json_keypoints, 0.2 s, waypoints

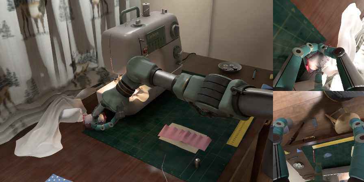R 441 -81 977, 0 0 -100, 0 100 0, 142, tips 0 -82 147, 71 41 147, -71 41 147. L 607 612 775, 1 64 -77, -53 65 54, 36, tips 0 5 147, 6 -5 147, -58 -33 147. Camera -212 590 1348, 86 -12 -49, -16 -99 -3
{"right": {"points": [440.9, -81.1, 1096.6, 440.7, -162.3, 976.7, 440.8, -0.2, 976.5], "thumb": [0.0, -81.8, 146.7], "index": [70.7, 40.8, 146.7], "middle": [-70.7, 40.8, 146.7]}, "left": {"points": [606.0, 535.0, 867.7, 591.7, 630.2, 790.7, 621.7, 593.3, 760.3], "thumb": [0.0, 4.7, 146.8], "index": [5.5, -5.0, 147.4], "middle": [-57.7, -33.2, 147.0]}}

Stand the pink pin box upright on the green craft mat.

{"right": {"points": [440.7, -81.9, 1096.6, 440.7, -163.0, 976.6, 440.8, -0.9, 976.6]}, "left": {"points": [605.9, 534.5, 886.3, 595.4, 625.3, 805.7, 617.9, 598.3, 783.2], "thumb": [0.0, -4.4, 142.1], "index": [-5.9, 3.1, 139.9], "middle": [-47.2, -27.4, 147.8]}}
